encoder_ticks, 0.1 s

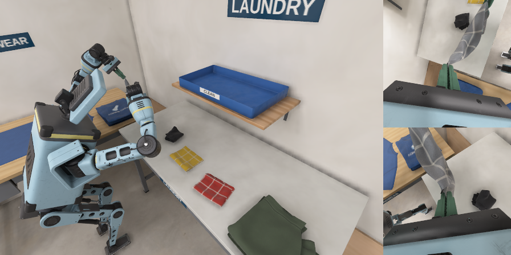R joints 128 34 -56 106 -79 85 6, 493 -53 292, 22 59 -78, 94 -34 1, 2. L joints 154 39 -68 90 102 -101 -31, 518 183 414, 46 -27 -85, -89 -7 -45, 2. Torso joints 323. Base. Camera 138 -1071 860, 48 65 -59, 78 -62 -6
3503,2431,1405,3249,1144,3012,2118,2,3797,2496,1275,3072,3212,899,1693,2,323,0,0,2048

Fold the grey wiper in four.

3543,2416,1395,3206,1171,3085,2070,3,3781,2530,1269,3105,3236,921,1705,2,323,0,0,2048
